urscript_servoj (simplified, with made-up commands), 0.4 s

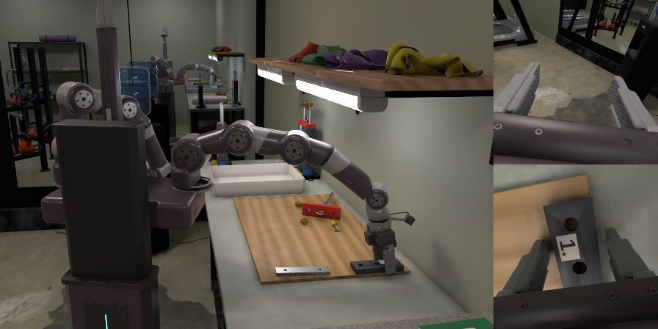R joints 93 71 15 41 5 42 158, 42 -783 30, 5 -20 -98, -97 -26 0, 70. L joints -38 9 86 62 95 -86 156, 437 171 203, 57 81 -10, 82 -58 -1, 84. Torso joints 781. Base. Camera -1190 -497 662, 96 11 -26, 11 -99 0
right: servoj([1.6251, 1.2342, 0.2627, 0.7120, 0.0947, 0.7392, 2.7654])
right: rq_move(65)
left: servoj([-0.6680, 0.1571, 1.4989, 1.0865, 1.6610, -1.4940, 2.7312])
left: rq_move(28)
set_torso([0.781])
set_base([0.000, 0.000, 0.0000])

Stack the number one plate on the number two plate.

right: servoj([1.6251, 1.2421, 0.2572, 0.7051, 0.0947, 0.7462, 2.7661])
right: rq_move(198)
set_base([0.000, 0.000, 0.0002])
